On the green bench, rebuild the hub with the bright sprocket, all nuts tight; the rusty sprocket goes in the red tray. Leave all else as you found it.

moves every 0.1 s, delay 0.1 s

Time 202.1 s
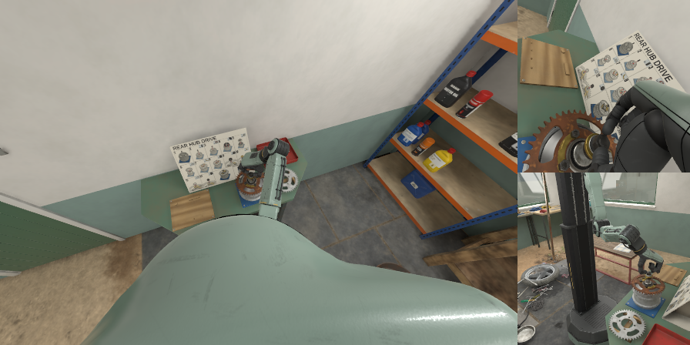C558 R494698372501600500414501551013t523533629i524576631m508554577r487551568e507658277 E486558

R500500500501538500500i499502500m500499506r500498505
R500500499501536500500m500498509r500497508
R500500499501534500500t500501500m500499509r500498508
R500500499500532500500m500500506r500499506
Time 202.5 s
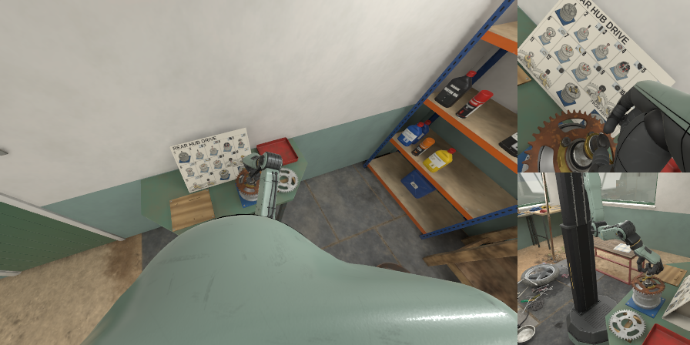C558 R494698372500600500455500590013t522533629i523579631m508552584r487549575e503662263 E486558

R500500499500531499500m500500504
R500500500500531499500r500500502
R500500500501531499500
R500500499501531499500
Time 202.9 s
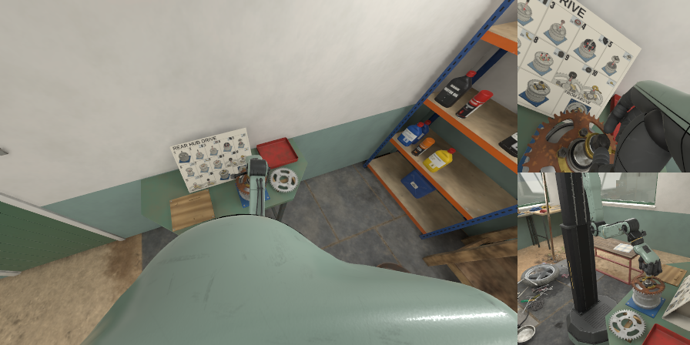C558 R495698372500600499502501600012t522534629i523579631m508552589r487548579e500663258 E486558

R499500499500531500500
R499500499500531500500
R500500499500532499500
R499500500499534499500
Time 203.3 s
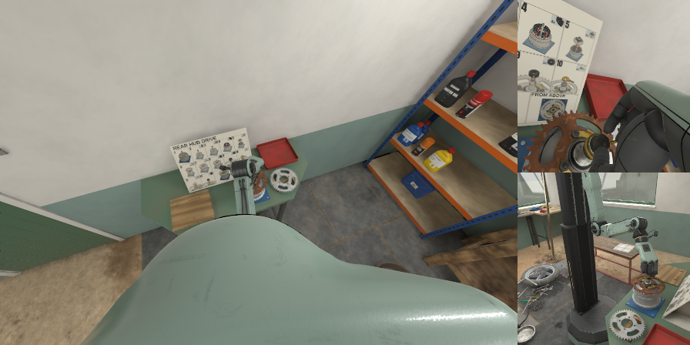C558 R495698371500600500548500588012t522534629i523579631m508552589r487548579e497662261 E486558

R499500500499535500500
R499500499499537500500
R499500499499539500500
R499500500499539500500
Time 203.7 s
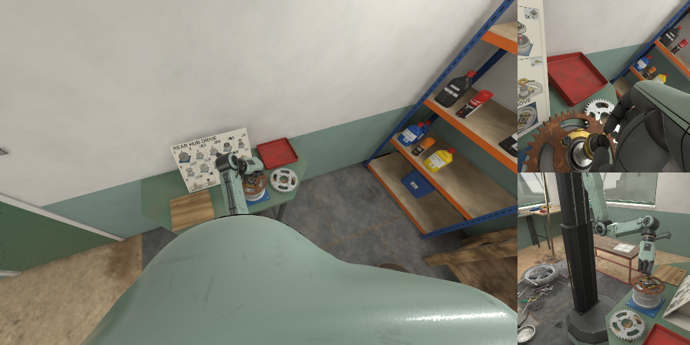C558 R495698371500600500587500549012t522534629i523579631m508552589r487548579e492659273 E486558

R499500500499526499500
R499500500499510499500
hold
hold
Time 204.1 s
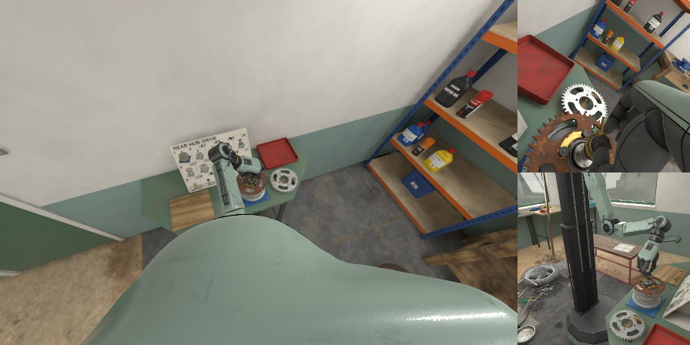C558 R494698371501600500598499519012t522534629i523579631m508552589r487548579e490657279 E486558

hold
hold
hold
hold
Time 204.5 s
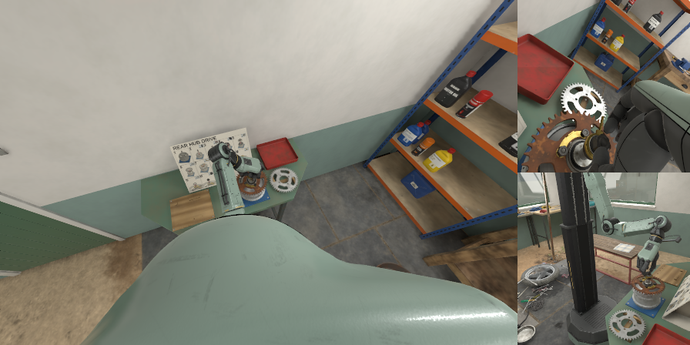C558 R494698371500600500598500520012t522534629i523579631m508552589r487548579e489657280 E486558

R500500500
hold
hold
R500500500500499501500t500503500i500497500
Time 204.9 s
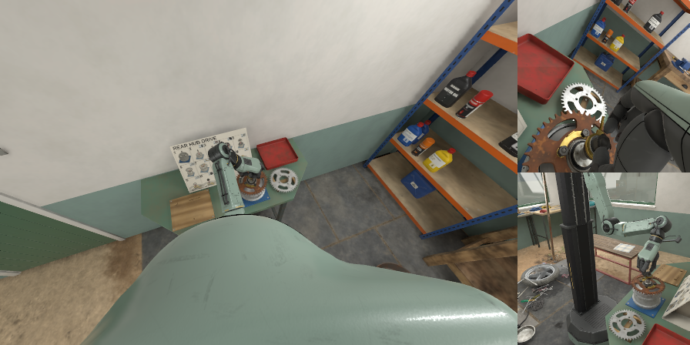C558 R494698371500600500598500520012t522534629i523579631m508552589r487548579e489657280 E486558

R500500500500498501500t500505500i501495500
R500500500500498500500i501495500
R500500500500497500500i501495500
R500500500500496500500t500497500i500499500
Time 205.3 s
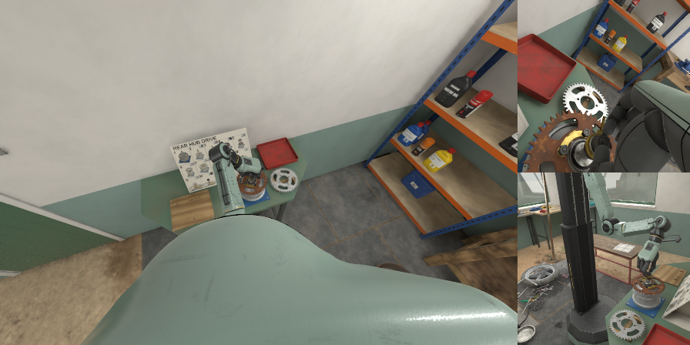C558 R494698371500600500597500523007t522537629i524574631m508552589r487548579e490657279 E486558

R501501500500492500500t500500498i500497498m500500499r500500499
R501501500500478500500t500502498i500496498m500500497r500500497
R500500501500465500500t500502499i500497499m500500496r500500496
R500500500501461500500t500504499i500496499m500500496
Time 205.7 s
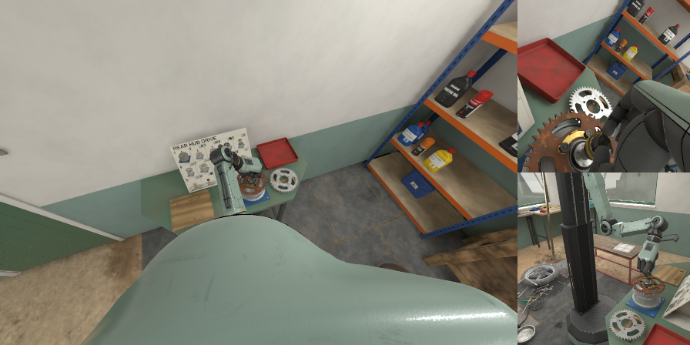C558 R494698371500600499589501546007t522536628i524573630m508552587r487548577e493660271 E486558

R501500500501462500500t500505498i501495498m500500496r500501497
R501500500500464500500i501494498m500500497r500501497
R500501501500466500500t500506498m500500497r500501497
R500501501501468501500i501494498m500501497r500501497
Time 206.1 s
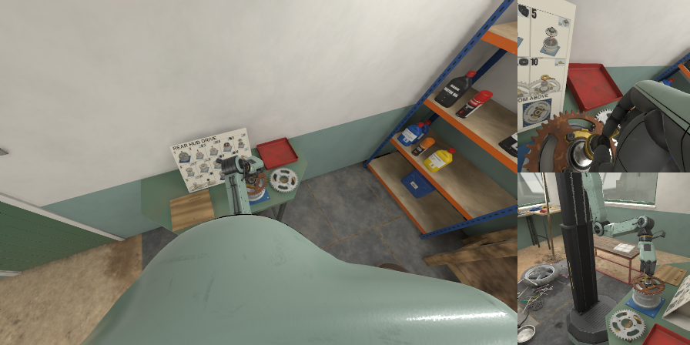C558 R494698371501600499550501587007t522536629i524573630m508552582r487549573e498662261 E486558

R500501500501468501500t501508497i501493497m500501497
R500501501500468500500i501492497m500501497r500501498
R500501501500469500500t501509496r500501498
R500501501500469501500
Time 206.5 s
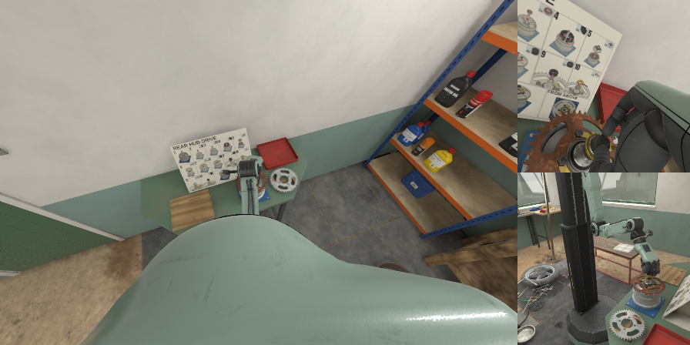C558 R494698372501600499504500600007t522536629i524572630m508553579r487551570e500663259 E486558

R500501501500469501500t501510496i502491496m500500498r500501498
R500501501500468500500
R500501501500467500500
R500501501499466501500
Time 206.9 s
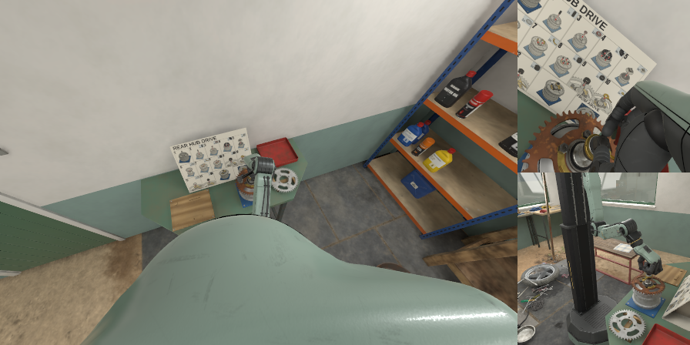C558 R494698372501600501456500590007t522536629i525572631m508554577r487552568e503662266 E486558

R500501501499463501500
R499501501500461500500
R499501501500460500500
R499501501499458500500
